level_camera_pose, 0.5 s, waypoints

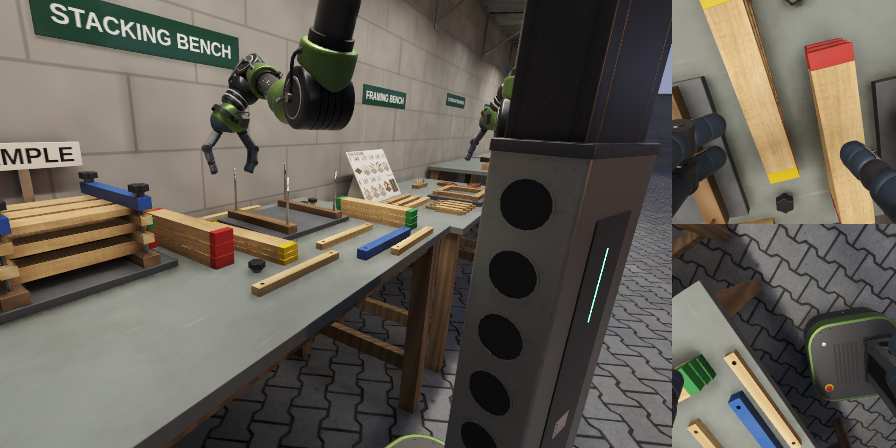R 476 90 1107, 0 100 1, 52 1 -86, 126, tips 0 -75 146, 12 74 147, -12 74 147. L -259 120 894, 0 100 0, -80 0 -60, 73, tips 0 45 145, 12 -45 147, -12 -45 147. Base. Camera 354, 1 28 96, 100 -4 0
R619522527500600501552501414126t500500500i500500500m500500500 L435530474500600500420500440073t500500500i500500500m500500500 B500500500

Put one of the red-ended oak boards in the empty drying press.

R619523527500600500552500415126 Lt500501500 B583463568
